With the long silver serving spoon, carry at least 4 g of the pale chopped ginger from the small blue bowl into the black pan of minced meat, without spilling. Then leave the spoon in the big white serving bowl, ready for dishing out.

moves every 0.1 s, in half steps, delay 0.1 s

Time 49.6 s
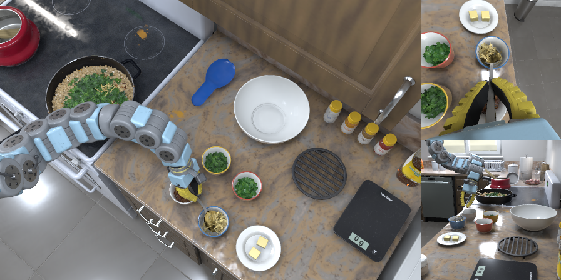C568 R487822334525588460452475416003e416772373

hold
hold
hold
hold
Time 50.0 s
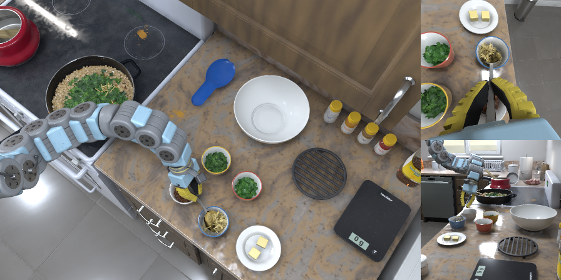C568 R487822334525588460452475416003e416772373

hold
hold
hold
R500500500504502495500
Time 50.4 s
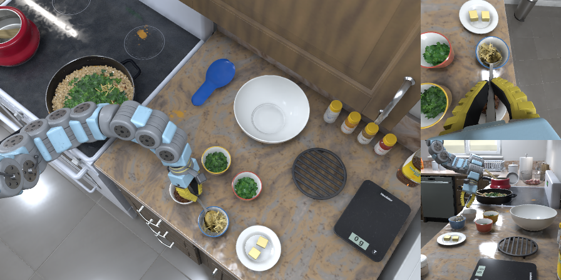C568 R487822334525588460452475416003e416772373

R496498498509504488500
R492496495513504483500e473500498
R491496493516506481500e470506493
R490492492517508482500e475508489
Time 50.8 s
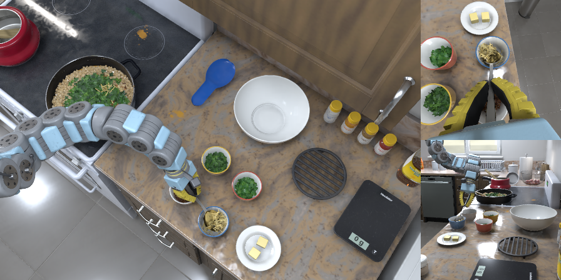C568 R486821334532589467448487416003e413771373

R490490495516508488500e479502492
R492486498513508490500e486498497
R493486504509506492500e488498500
R492486507502504492500e481502504
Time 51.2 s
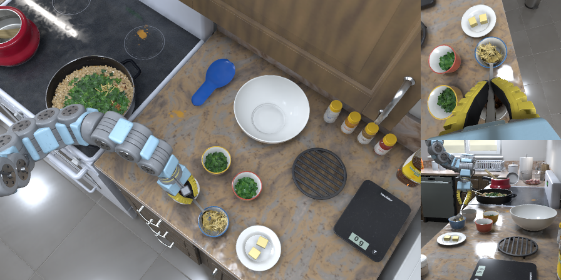C568 R484819333539589475442502418003e408772371

R492490507495502491500
R490496511491502489500
R488498514490502487500
R488500514487500487500
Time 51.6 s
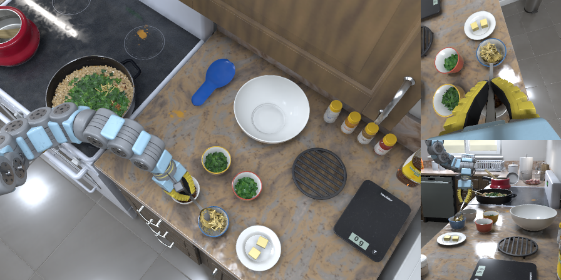C568 R482817335545585472441504419003e402772373

R489504513485502486500
R488508512482502483500
R488510512481502481500
R488510512481502481500
